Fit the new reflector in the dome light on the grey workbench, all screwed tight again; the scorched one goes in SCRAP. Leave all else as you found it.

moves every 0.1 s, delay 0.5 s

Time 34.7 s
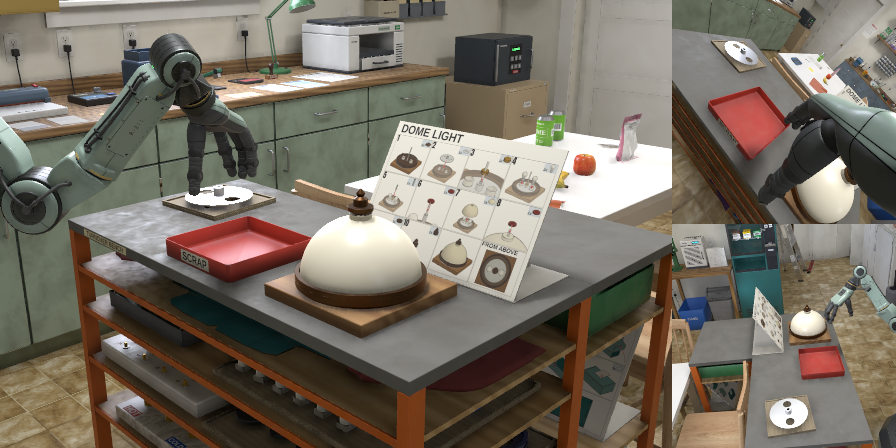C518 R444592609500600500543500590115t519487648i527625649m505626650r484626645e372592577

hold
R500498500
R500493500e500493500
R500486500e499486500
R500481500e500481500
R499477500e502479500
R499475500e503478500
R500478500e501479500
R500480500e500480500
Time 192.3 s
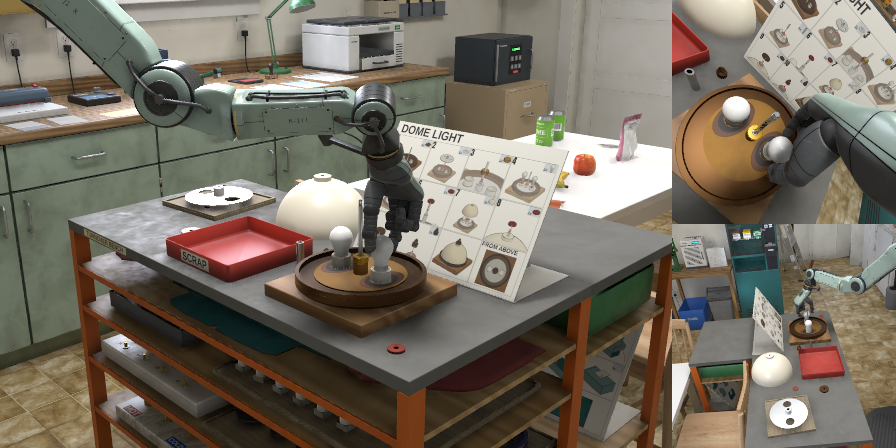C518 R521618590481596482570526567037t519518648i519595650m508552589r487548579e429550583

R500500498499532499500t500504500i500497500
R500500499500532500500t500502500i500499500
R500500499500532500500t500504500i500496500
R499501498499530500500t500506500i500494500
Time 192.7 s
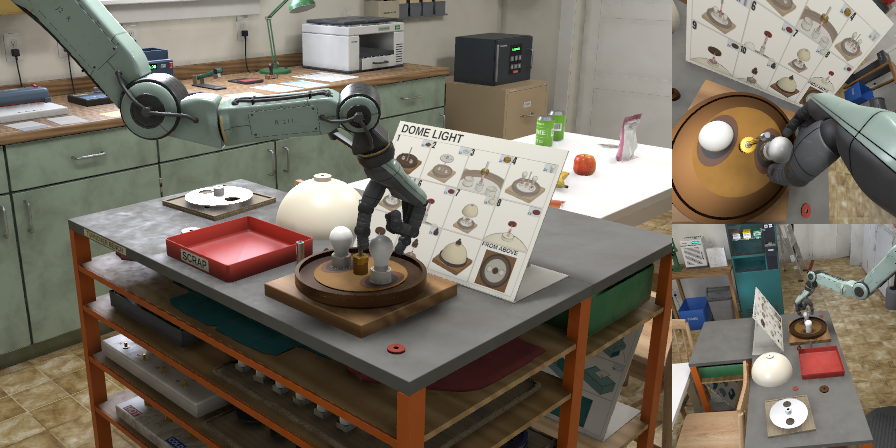C518 R521618590474596494593526525037t519518648i519595650m508552589r487548579e423555585

R499500499499518500500t500510500i500490500
R500499500500506500500t500506500i500493500
Rm500500499
R500500500499497500500t501506499i501492499m500500496r500500497
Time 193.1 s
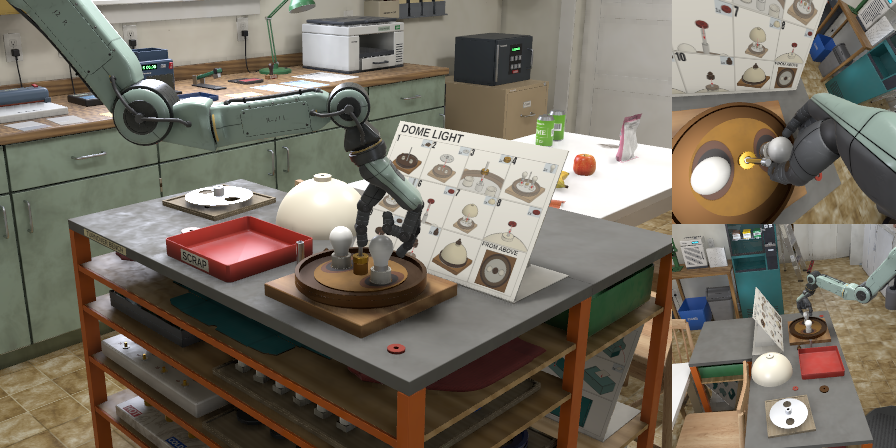C518 R521618590475597505595526482033t519520648i519593650m508552589r487548579e420557587

R500500501499486500500t501511498i502488498r500500496
R501500502500474500500m500500496
R500500502501468500500t501513497i502487497m500500496r500500497
R500500502501468500500i502487497m500500496r500500497
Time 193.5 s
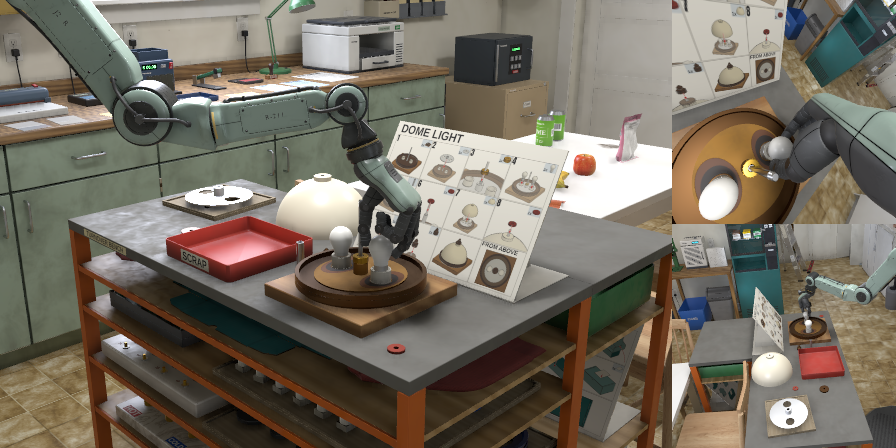C518 R521618589476597509591526467023t519527649i519586650m508552589r487548579e420557588

R500500502500468500500m500500496r500500497
R499500502500468500500m500500496r500501497
R499500503500468501500m500500496r500501497
R499500502501468501500
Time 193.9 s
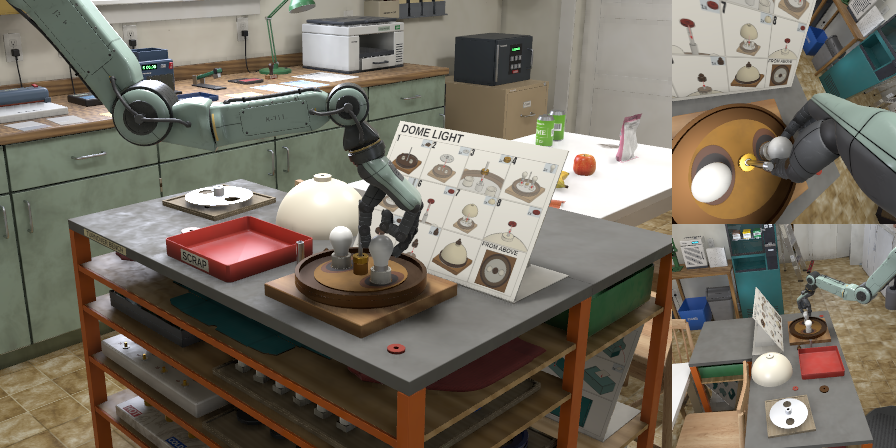C518 R521618590474597500597526499022t520528648i520584650m508552584r487548575e420557587

R498499502501468500500t500513498m500501497r500501497
R498499502500468500500
R498500501500468501500
R498500501500468501500m500501499r500502498
